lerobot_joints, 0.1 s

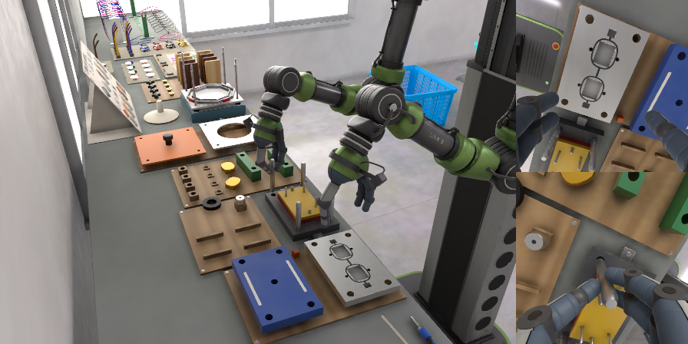R joints -7 4 111 13 -83 158, 509 -152 109, -9 -5 -99, -86 -50 10, 3, tips 0 -9 145, 12 11 146, -12 10 146. L joints -13 -2 127 -17 -88 -157, 467 165 166, 0 0 -100, 97 26 0, 87, tips 0 53 145, 12 -51 147, -12 -51 147. Torso joints 686. Base. Camera 884 830 737, -28 -81 -52, -94 34 -3
{"right_j1.pos": -6.6, "right_j2.pos": 3.6, "right_j3.pos": 111.2, "right_j4.pos": 13.0, "right_j5.pos": -83.0, "right_j6.pos": 158.4, "right_grip.pos": 2, "right_thumb_x.pos": 0.0, "right_thumb_y.pos": -9.2, "right_thumb_z.pos": 144.9, "right_index_x.pos": 11.5, "right_index_y.pos": 11.2, "right_index_z.pos": 146.1, "right_middle_x.pos": -11.5, "right_middle_y.pos": 9.6, "right_middle_z.pos": 146.2, "left_j1.pos": -13.1, "left_j2.pos": -2.3, "left_j3.pos": 127.0, "left_j4.pos": -17.5, "left_j5.pos": -88.4, "left_j6.pos": -157.2, "left_grip.pos": 69, "left_thumb_x.pos": 0.0, "left_thumb_y.pos": 52.8, "left_thumb_z.pos": 145.0, "left_index_x.pos": 11.5, "left_index_y.pos": -51.4, "left_index_z.pos": 146.7, "left_middle_x.pos": -11.5, "left_middle_y.pos": -51.4, "left_middle_z.pos": 146.7, "t1.pos": 686.2, "forward.pos": 0.0, "left.pos": 0.0, "turn_left.pos": 0.0}

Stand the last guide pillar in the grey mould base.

{"right_j1.pos": -6.7, "right_j2.pos": 3.2, "right_j3.pos": 111.2, "right_j4.pos": 13.1, "right_j5.pos": -82.2, "right_j6.pos": 158.8, "right_grip.pos": 0, "right_thumb_x.pos": 0.0, "right_thumb_y.pos": -2.0, "right_thumb_z.pos": 142.1, "right_index_x.pos": 11.5, "right_index_y.pos": 4.3, "right_index_z.pos": 143.5, "right_middle_x.pos": -11.5, "right_middle_y.pos": 4.3, "right_middle_z.pos": 144.1, "left_j1.pos": -13.1, "left_j2.pos": -2.3, "left_j3.pos": 127.1, "left_j4.pos": -17.5, "left_j5.pos": -88.3, "left_j6.pos": -157.2, "left_grip.pos": 70, "left_thumb_x.pos": 0.0, "left_thumb_y.pos": 52.9, "left_thumb_z.pos": 145.0, "left_index_x.pos": 11.5, "left_index_y.pos": -51.2, "left_index_z.pos": 146.7, "left_middle_x.pos": -11.5, "left_middle_y.pos": -52.0, "left_middle_z.pos": 146.6, "t1.pos": 686.2, "forward.pos": -0.2, "left.pos": -0.1, "turn_left.pos": 0.0}
